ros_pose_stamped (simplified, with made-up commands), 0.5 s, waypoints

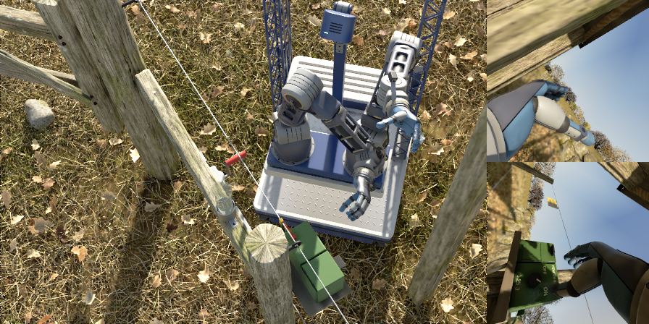R 544 130 913, 82 -52 -25, 55 56 62, 51, tips 12 8 104, 17 71 105, 3 71 105, -11 71 102. L 493 225 1357, 83 -33 45, -33 -94 -8, 81, tips 13 10 103, 18 -89 104, 3 -89 105, -11 -90 102. Camera 1373 213 2888, -42 -20 -89, -27 96 -9
right_pose: {position: {x: 0.5442, y: 0.1302, z: 0.9134}, orientation: {x: 0.467, y: 0.639, z: 0.041, w: 0.609}}
right_gripper: {position: 0.0506}
right_thumb: {thumb_x: 0.0123, thumb_y: 0.0077, thumb_z: 0.1045}
right_index: {index_x: 0.0175, index_y: 0.0708, index_z: 0.1054}
right_middle: {middle_x: 0.0033, middle_y: 0.0709, middle_z: 0.1053}
right_ring: {ring_x: -0.0109, ring_y: 0.0713, ring_z: 0.1018}
left_pose: {position: {x: 0.4932, y: 0.2254, z: 1.3569}, orientation: {x: 0.510, y: -0.122, z: 0.842, w: 0.125}}
left_gripper: {position: 0.0806}
left_thumb: {thumb_x: 0.0126, thumb_y: 0.0103, thumb_z: 0.1033}
left_index: {index_x: 0.0178, index_y: -0.0890, index_z: 0.1043}
left_middle: {middle_x: 0.0034, middle_y: -0.0895, middle_z: 0.1053}
left_ring: {ring_x: -0.0106, ring_y: -0.0901, ring_z: 0.1021}

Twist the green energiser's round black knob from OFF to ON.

right_pose: {position: {x: 0.5322, y: 0.1358, z: 0.9183}, orientation: {x: 0.458, y: 0.653, z: 0.027, w: 0.602}}
right_gripper: {position: 0.0502}
right_thumb: {thumb_x: 0.0123, thumb_y: 0.0079, thumb_z: 0.1045}
right_index: {index_x: 0.0174, index_y: 0.0706, index_z: 0.1054}
right_middle: {middle_x: 0.0033, middle_y: 0.0708, middle_z: 0.1053}
right_ring: {ring_x: -0.0110, ring_y: 0.0713, ring_z: 0.1017}
left_pose: {position: {x: 0.4932, y: 0.2253, z: 1.3568}, orientation: {x: 0.510, y: -0.122, z: 0.842, w: 0.125}}
